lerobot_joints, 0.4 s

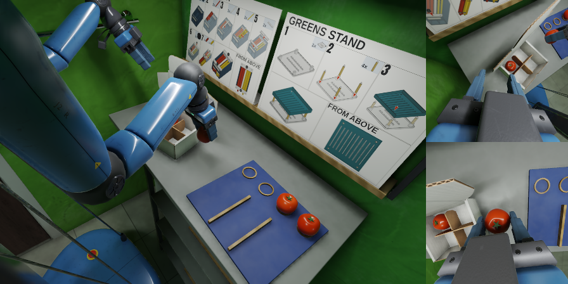R joints -16 5 100 -6 -87 20, 520 -115 125, 31 -3 -95, -8 -100 0, 55. L joints 14 9 109 33 -99 -54, 546 211 236, 38 -46 -80, -77 -63 0, 50. Torso joints 787. Base. Camera 75 -508 631, 57 46 -68, 68 -73 7
{"right_j1.pos": -16.0, "right_j2.pos": 4.9, "right_j3.pos": 99.8, "right_j4.pos": -6.4, "right_j5.pos": -87.4, "right_j6.pos": 20.0, "right_grip.pos": 59, "left_j1.pos": 14.4, "left_j2.pos": 9.2, "left_j3.pos": 108.6, "left_j4.pos": 33.3, "left_j5.pos": -98.5, "left_j6.pos": -54.3, "left_grip.pos": 54, "t1.pos": 786.8, "forward.pos": 0.0, "left.pos": 0.0, "turn_left.pos": 0.0}

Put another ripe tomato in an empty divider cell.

{"right_j1.pos": -29.1, "right_j2.pos": 7.4, "right_j3.pos": 97.2, "right_j4.pos": -8.7, "right_j5.pos": -88.1, "right_j6.pos": 28.2, "right_grip.pos": 57, "left_j1.pos": 14.5, "left_j2.pos": 9.2, "left_j3.pos": 108.6, "left_j4.pos": 33.3, "left_j5.pos": -98.6, "left_j6.pos": -54.3, "left_grip.pos": 54, "t1.pos": 786.8, "forward.pos": 0.1, "left.pos": 0.1, "turn_left.pos": 0.0}
